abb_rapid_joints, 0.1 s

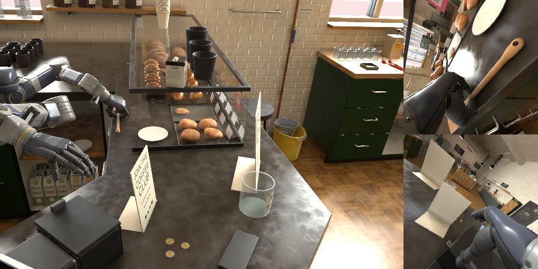R joints -6 109 61 100 -56 -99 -68, 458 -471 201, 36 -11 -93, 88 -29 38, 96, tips 15 -12 123, 21 106 124, 4 106 125, -13 107 122, -28 104 102. L joints 51 96 -84 104 56 -86 45, 532 261 1, 0 36 -93, -100 1 0, 1, tips 18 -34 106, 19 -56 107, 7 -44 64, -10 -41 57, -21 -40 52. Torso joints 490. Camera 645 -1258 750, 17 86 -49, 98 -17 5
T_ROB_R: MoveAbsJ [-5.7,109.3,60.8,99.8,-55.8,-99.1,-67.9], vmax, fine, tool0;
T_ROB_R: g_MoveTo 96.0;
T_ROB_R: Set_thumb [15.0,-12.0,123.1];
T_ROB_R: Set_index [21.1,105.7,124.2];
T_ROB_R: Set_middle [3.9,106.3,125.3];
T_ROB_R: Set_ring [-12.5,106.7,121.6];
T_ROB_R: Set_little [-28.1,104.4,102.2];
T_ROB_L: MoveAbsJ [51.0,95.7,-83.6,103.8,56.3,-85.8,45.3], vmax, fine, tool0;
T_ROB_L: g_MoveTo 0.8;
T_ROB_L: Set_thumb [17.8,-34.3,106.1];
T_ROB_L: Set_index [19.0,-56.1,107.5];
T_ROB_L: Set_middle [6.6,-44.0,63.9];
T_ROB_L: Set_ring [-9.9,-41.3,57.1];
T_ROB_L: Set_little [-21.1,-40.0,52.1];
Set_torso [489.8];

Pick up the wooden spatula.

T_ROB_R: MoveAbsJ [-5.7,109.3,60.8,99.9,-55.8,-99.1,-67.9], vmax, fine, tool0;
T_ROB_L: MoveAbsJ [52.8,96.7,-80.5,105.6,58.8,-84.3,40.1], vmax, fine, tool0;
T_ROB_L: g_MoveTo 0.0;
T_ROB_L: Set_thumb [17.8,-37.3,104.6];
T_ROB_L: Set_index [19.5,-52.1,105.9];
T_ROB_L: Set_middle [6.6,-44.5,62.8];
T_ROB_L: Set_ring [-10.5,-41.7,56.2];
T_ROB_L: Set_little [-20.8,-40.5,51.6];
